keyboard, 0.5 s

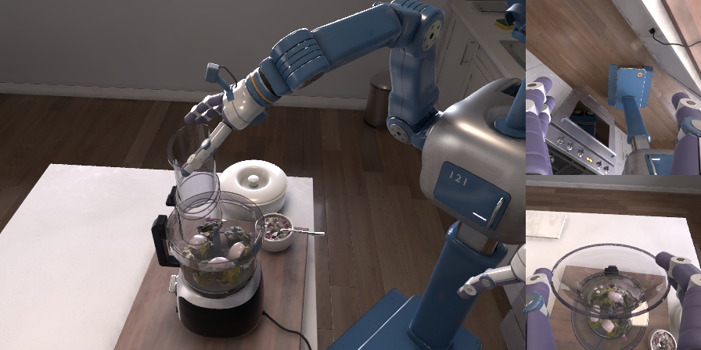R -117 441 618, -75 66 3, -1 -6 100, 122, tips 0 -78 144, 12 54 149, -12 69 146. L 346 517 304, 0 100 0, -66 0 75, 126, tips 0 75 145, 12 -74 147, -12 -74 147. Camera 988, 1 65 76, 100 -1 0

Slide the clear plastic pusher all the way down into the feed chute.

R> f8 x15
